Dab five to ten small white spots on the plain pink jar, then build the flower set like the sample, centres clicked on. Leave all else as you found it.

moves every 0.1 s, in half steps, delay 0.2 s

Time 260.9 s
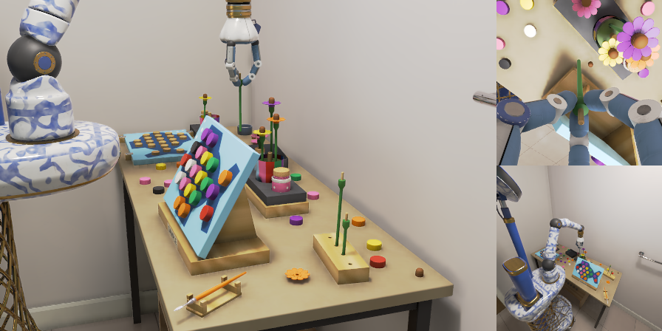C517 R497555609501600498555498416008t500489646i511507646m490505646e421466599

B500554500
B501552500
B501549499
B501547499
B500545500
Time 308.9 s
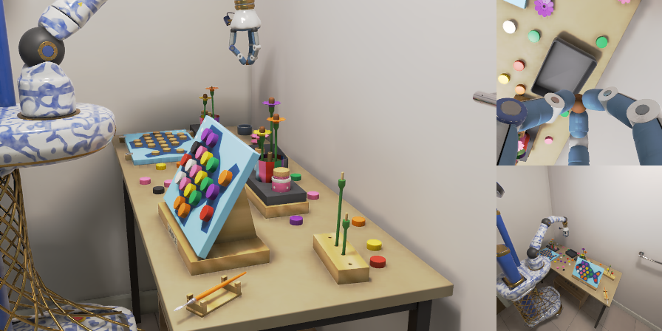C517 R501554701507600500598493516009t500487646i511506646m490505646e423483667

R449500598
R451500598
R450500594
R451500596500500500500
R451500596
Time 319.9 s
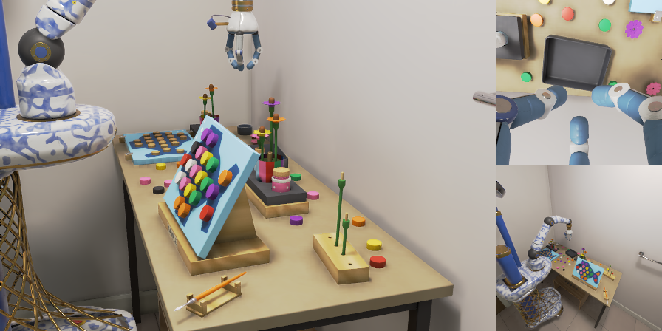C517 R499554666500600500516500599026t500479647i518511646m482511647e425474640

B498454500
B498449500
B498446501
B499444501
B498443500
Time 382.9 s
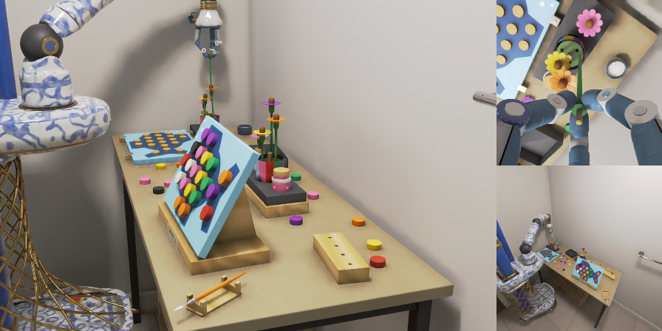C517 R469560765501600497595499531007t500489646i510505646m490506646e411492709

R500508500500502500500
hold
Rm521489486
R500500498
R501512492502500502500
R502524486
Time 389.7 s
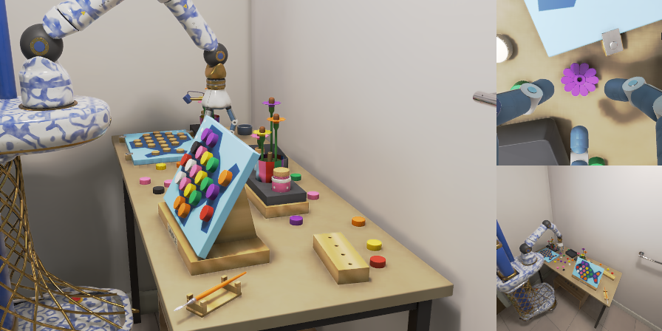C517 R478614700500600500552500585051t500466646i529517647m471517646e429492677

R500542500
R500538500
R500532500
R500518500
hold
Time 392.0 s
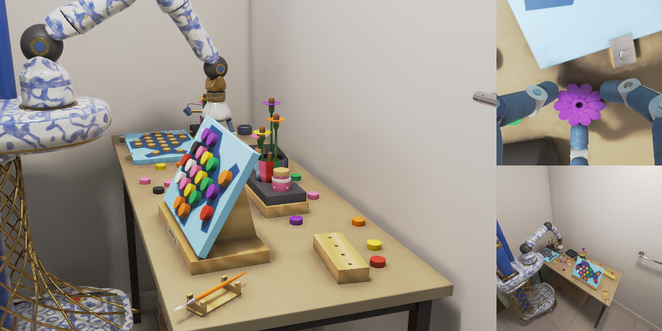C517 R477619700500600500552500585043t500471647i526515646m475515647e430494677

R495410539
R493418555500498502500
R491428566500498502500
R490436574
R491440580500498500500
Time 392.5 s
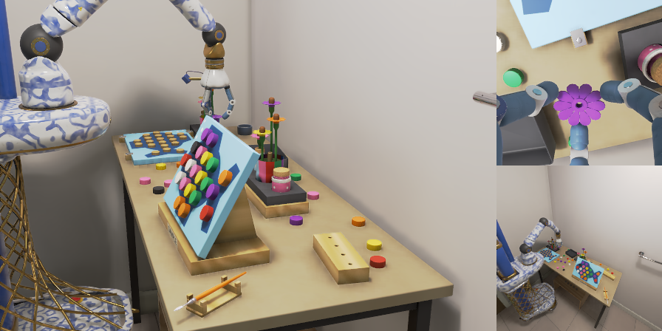C517 R476597711500600500551500586043t500471647i526515646m475515647e422484679

R491442580500496500500
R491442580
R491442580500498502500
R489442580500496502500m503497499
R489442580500496500500
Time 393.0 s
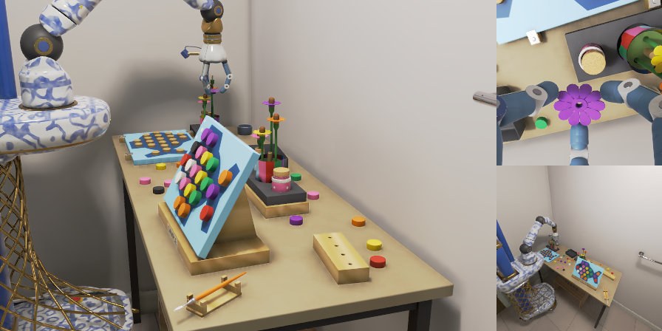C517 R474581732500600500549500587043t500471647i526515646m475515647e416481687

R489442580
R491444580500498500500
R492448574500496500500
R492458560
R496470541
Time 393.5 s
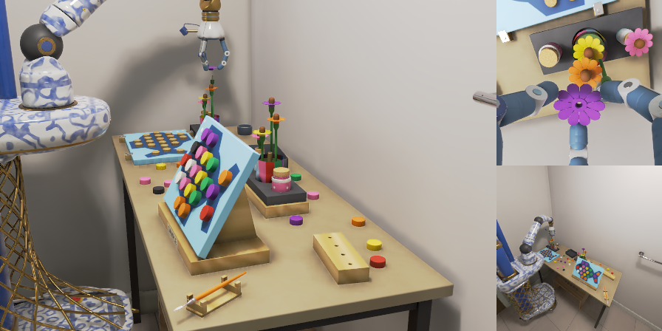C517 R470563756499600500546501589043t500471647i526515646m475514647e414487700

R499484520
hold
hold
hold
R506522497
R509542495
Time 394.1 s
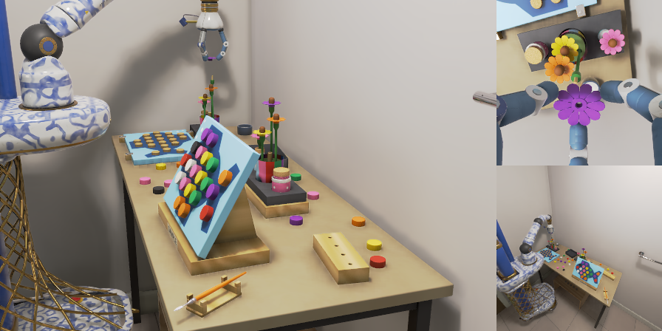C517 R470559762499600500546501589043t500471647i526515646m475514647e414490703

R509548493
R505542495
R504530497
R502522498
R500518498
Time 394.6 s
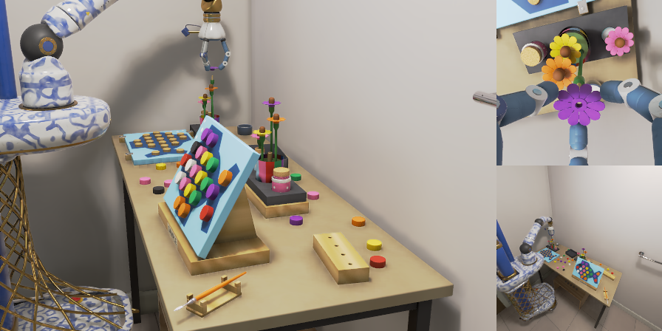C517 R471569761499600500546501589043t500471647i526515646m475514647e416492703

R500518498
R500520500
R500518500
R500510500
hold
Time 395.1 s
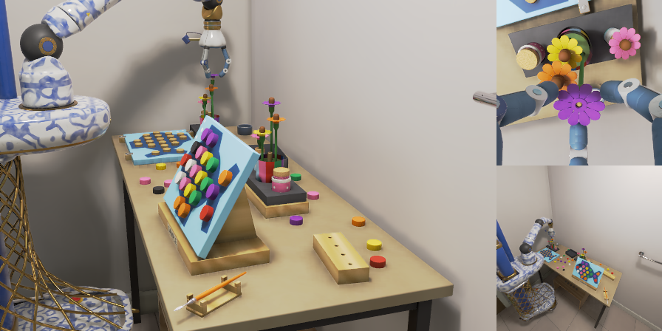C517 R472575761499600500546501589043t500471647i526515646m475514647e417494704

hold
Rt500503500i498498500m503499499
Rt500501500i499499500m501500500
Rt500499500i501500500m499500500
Rt500498500i501500500m498500500
Rt500498500i502501500m498501500
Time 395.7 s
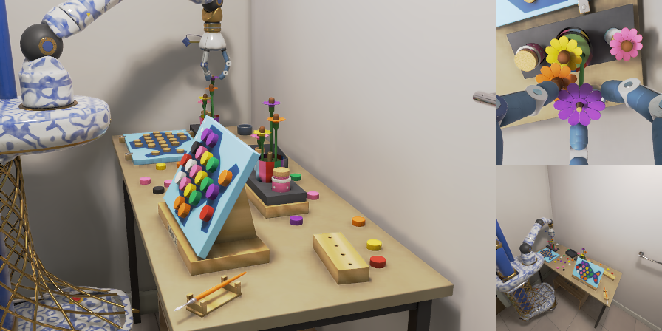C517 R472576761499600500546501589043t500470647i526515647m475514647e417494704

Rt500498500i502501500m497502500
Rt500496500i504502500m495503500
Ri503502500m496503500
hold
hold
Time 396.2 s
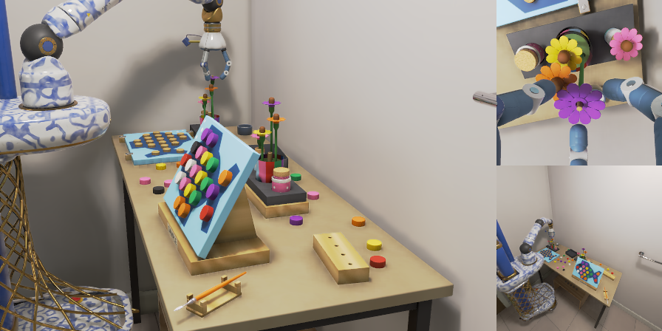C517 R472576761499600500546501589052t500466647i529517647m471516647e417494704

hold
hold
R500476500
R501448496t500504500i497498500m503499500
R508426483500502500500t500506500i495497500m505497500
R519420465498506500500t500506500
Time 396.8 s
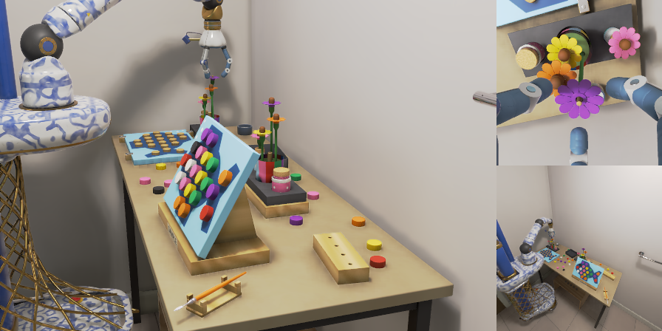C517 R472572761500600500546500589055t500465647i531518647m469518647e417493704

R534442439498510500500t500506500i495497500m505497500
R545470417498514500500t500506500i495497500m505497500
R550490406498516500500t500506500i495497500m505497500
R547498405500516500500t500506500i495497500m505497500
R545500403500516500500t500506500i495497500m505497500
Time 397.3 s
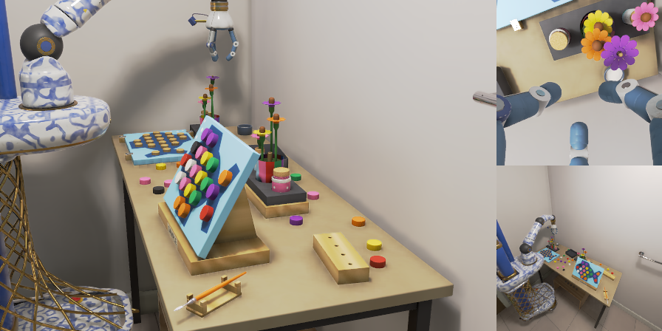C517 R480558745500600499553501585038t500474647i524514647m476514647e417487696

R543498403498516498500t500506500i495497500m505497500
R541500402498516498500t500506500i495497500m505497500
R539500400498516500500t500506500i495497500m505497500
R537500400498516500500t500506500i494497500m505497500
R534500398498516498500t500506500i494497500m505497500
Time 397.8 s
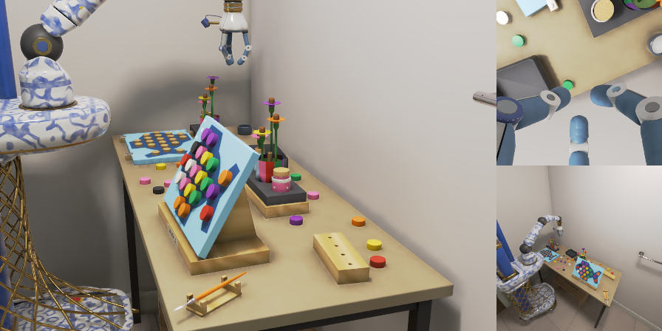C517 R493558715500600498567501574020t500484647i516509647m483509647e421483682

R530498397498516498500t500506499i494497499m505497499
R526498395498516498500t500506499i494497499m505497499
R524500396498516498500t500506500i495497500m505497500
R522500396498516498500i496497500m504498500
R518500397500516500500t500503500i495497500m504498500
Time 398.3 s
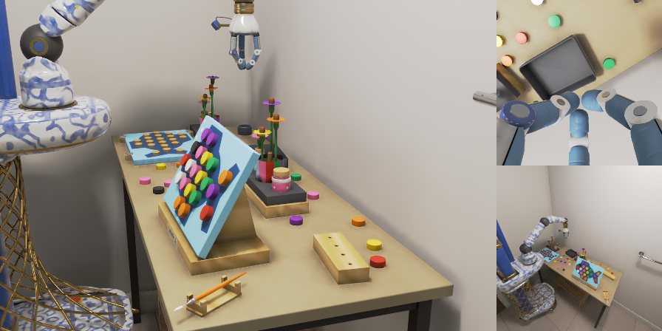C517 R501558687501600497577501563003t500493646i508505647m490505646e422482670

R516500395500516500500m505497499
R514500393498516498500t500504498i495497497m504498498
R512500393498516498500t500506497i494496496m506497497
R508500394498516498500i494496496
R505500390498516498500m505497497
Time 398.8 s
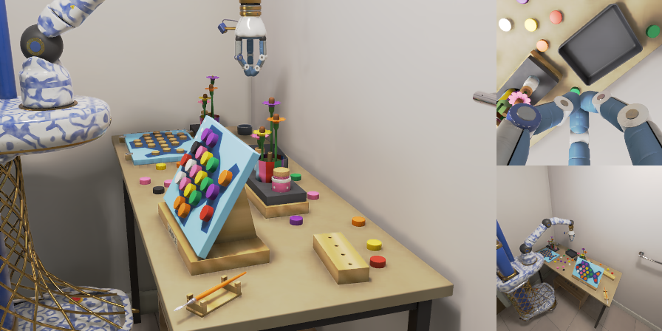C517 R505558661501600496585501552000t500494648i507504648m493505647e424483661

R503498393498516498500
R501498393498516498500
R497500393500516498500
R495500394500514498500
R493500392498514498500t500505497
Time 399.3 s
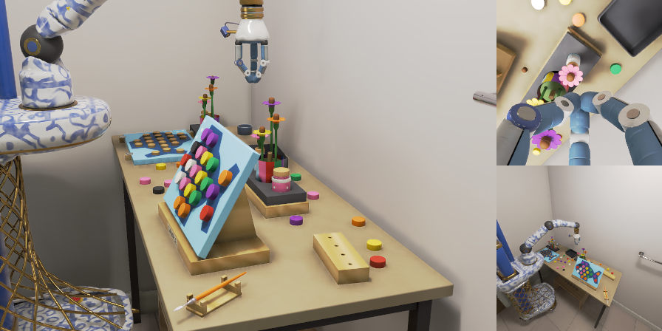C517 R506558631501600495592501538000t500494647i507505648m493505647e425485650

R492500394498516498500
R490500394498516498500
R488502395498514498500t500504498i495497497
R484516401500512500500
R486536411500512500500
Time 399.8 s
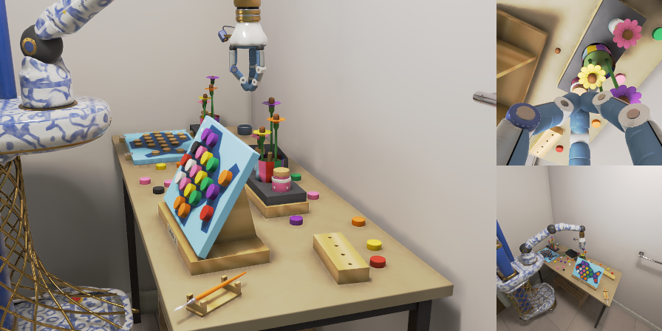C517 R503558599502600494597500524000t500494647i507505648m493505647e427493634

R489566435498510498500
R494590456498506498500
R496600474
R498608484500502500500
R497606490
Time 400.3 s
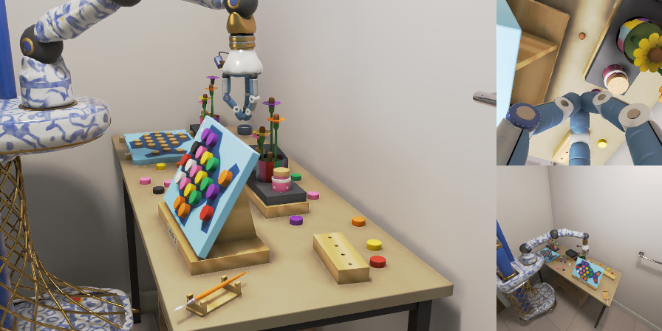C517 R500574583502600494599499517000t500494647i507505647m493505647e428501626

R497604494498502498500
R499604496
R499602496i495498497
R500582498t500503498
R500558500m504498498
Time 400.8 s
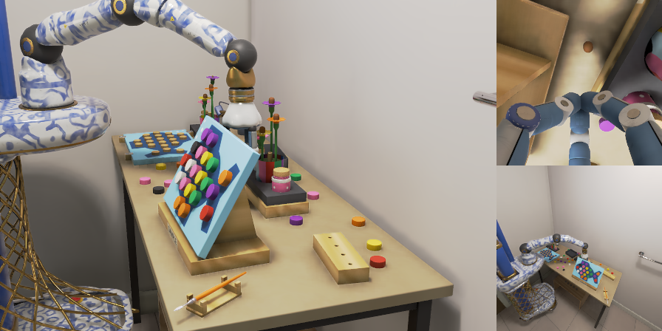C517 R499603581502600493599500515000t500494647i507505647m493505647e432512623

R500528500
R500508500
R500500500
hold
R500502500500502500500
R500518498500504500500
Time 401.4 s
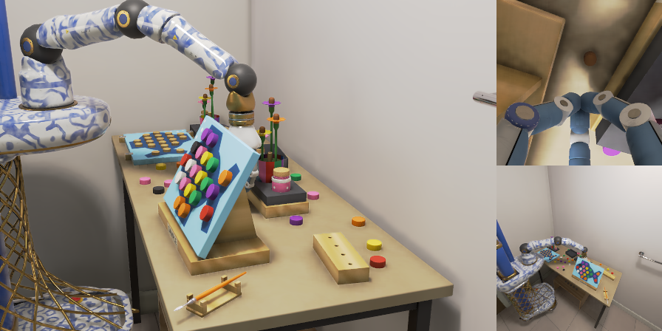C517 R500614580502600493599499515000t500494647i507505647m493505647e433519622

R501534496500506500500
R501534496
R500528498500502500500
R500524498
R500524500
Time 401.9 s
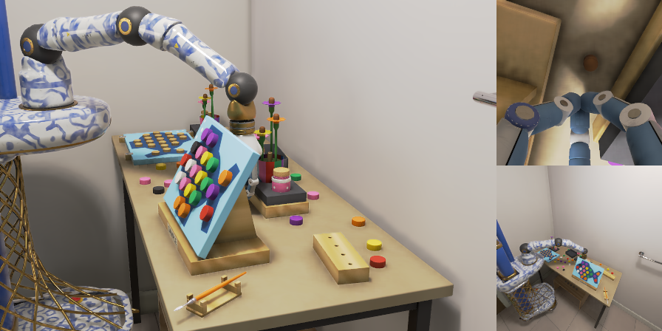C517 R500620580502600493599499512000t500494647i507505647m493505647e434524621

R500522500
R500520500
R500512500
hold
hold
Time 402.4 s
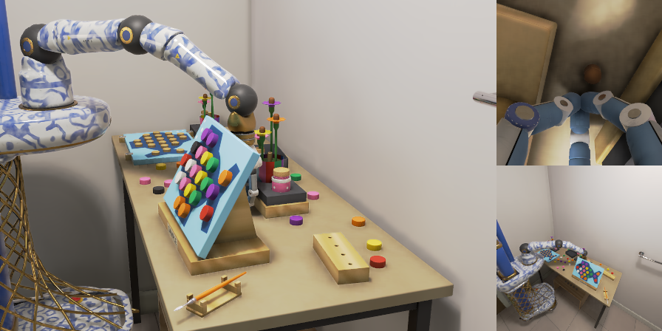C517 R500626580502600493599499512000t500494647i507505647m493505647e435530621

hold
R499500508
R494500517i496498497
R493498521
R493498521t500503498
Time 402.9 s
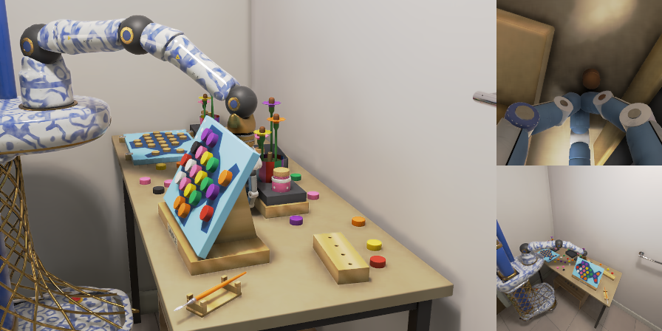C517 R500627581502600493599499512000t500494647i507505647m493505647e435529621

R493500519
R493500519
R495498519
R495498519
R493500519
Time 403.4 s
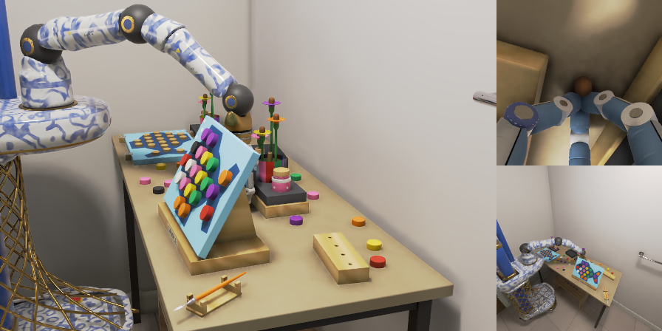C517 R498626586502600493599499512000t500494646i507505647m493505647e435523624

R493500519
R493500519t500508496i490494494m509494494
R493500519t500513493i484490490m515491490
R494498517t500514493i483490489m516490489
R493498519i483490489
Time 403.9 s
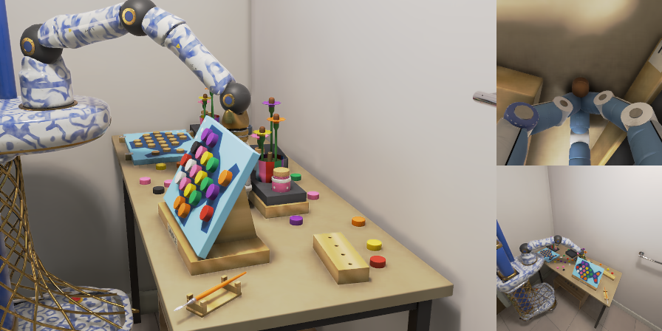C517 R496627592502600493599499512000t500495646i506505646m494504646e435517627

R493500519500502500500
R492500517i483489489
R490500517t500514492m516490489
R490498517
R490498516
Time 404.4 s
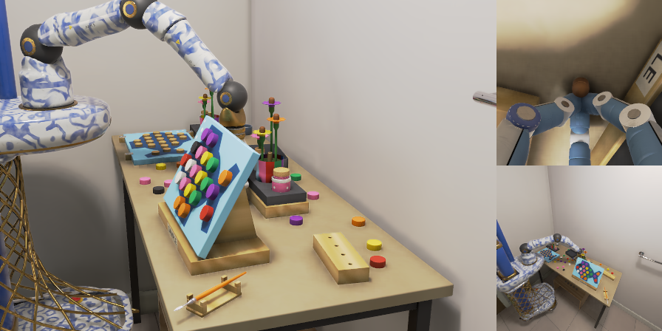C517 R494627597502600493599499511000t500495646i505505647m494504646e435513630

R492494515502498500500
R495478509504496501500
R497462505506492503500
R490466514508490503500t500507495i490493492m510494493
R483480523508492503500t500494499i503500498m498501498
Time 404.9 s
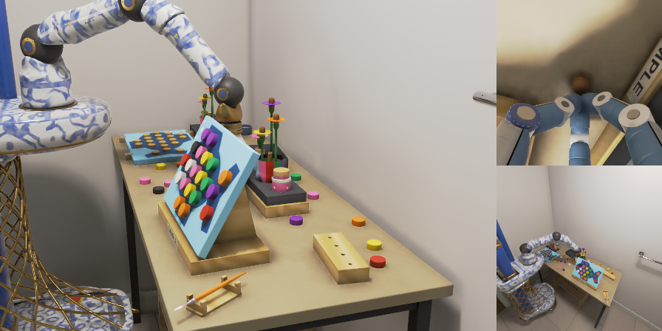C517 R492622600501600496599499514000t500495646i505505647m494504646e434509630

R488490516506496501500t500485500i512505500m489506500
Rt500485501i512506501m489506501
R500500500t500489501
hold
R500504500i502501500m498501500
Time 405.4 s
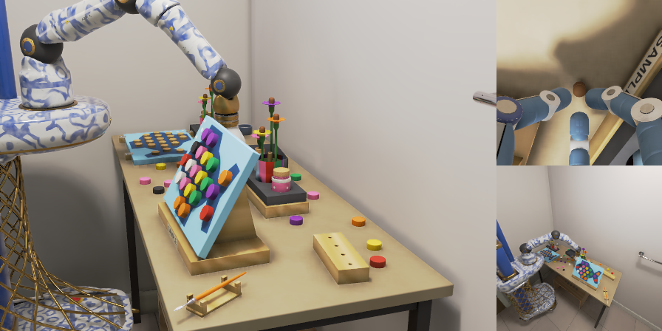C517 R490619603501600500598499518020t500481647i515509646m485509646e432505629

R502518498
R501532496
R501538496
R500534498
R500520500500500500500
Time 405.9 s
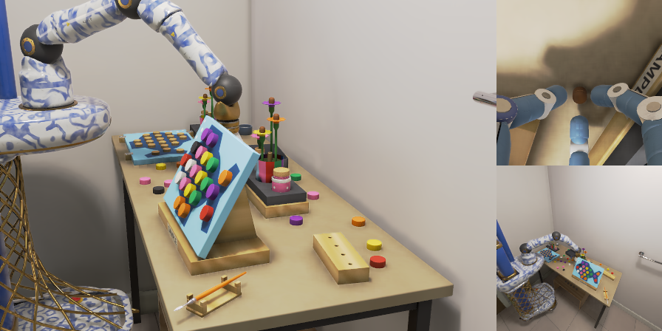C517 R490624603500600500598500518026t500479647i518510647m482510646e433508629

hold
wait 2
R500502500t500502500i498499500m501499500
Rt500505500i496498500m503498500
hold
Rt500505500i496498500m504498500
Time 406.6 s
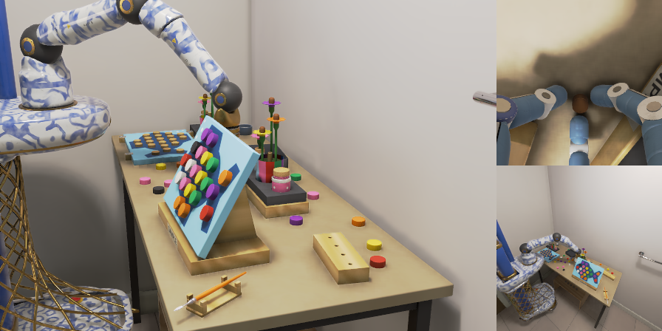C517 R490627603500600500598500518025t500479646i518510646m482510646e434511628

Rt500505500i496498500m504498500
Ri496498500
Rt500505500i496498500m504498500
Rt500499500i500499500m504498500
Rt500502499i497498499m502499499
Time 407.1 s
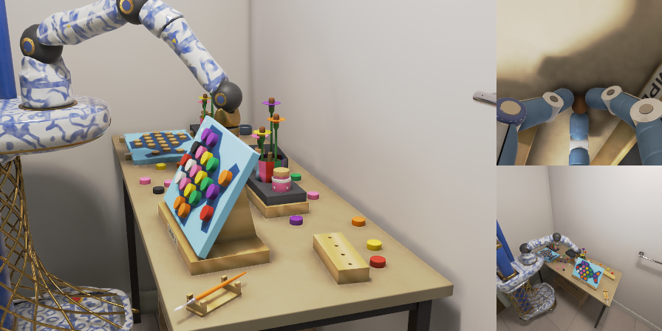C517 R490627603500600500598500518013t500486647i513508647m487507646e434511628

Rt500507496i491495495m508495495
Rt500512494i485492491m513493492
R498502500t500513494i483491490m515492491
Rt500512494
hold
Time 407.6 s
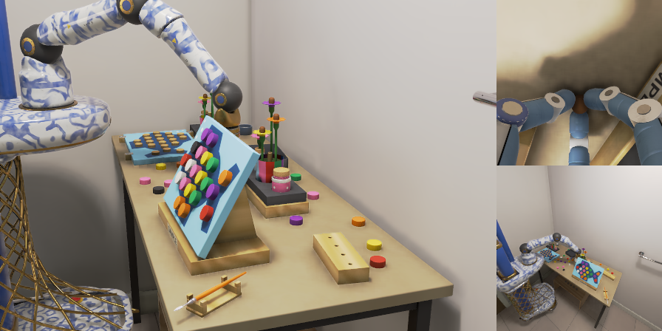C517 R490627603500600500598500518010t500487646i512506646m489506646e434511628

hold
R499476504
R498452514
R496440541
R491440570
